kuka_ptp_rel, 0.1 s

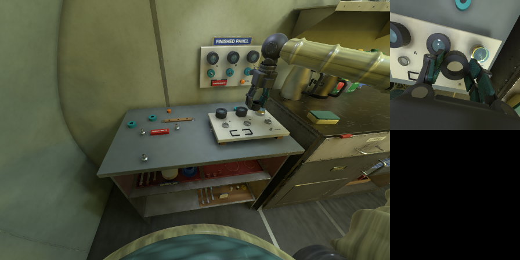R joints 133 63 63 107 -68 -96 45, 658 -383 129, -1 1 -100, -8 -100 -1, 55. Torso joints 399. Base. Head -8 40. Camera 134 -12 437, 76 -11 -64, -14 -99 0

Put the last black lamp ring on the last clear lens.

PTP_REL {A1 -0.24, A2 0.52, A3 -0.19, A4 -1.41, A5 -0.69, A6 -0.32, A7 -3.01}
GRIP(49.8)
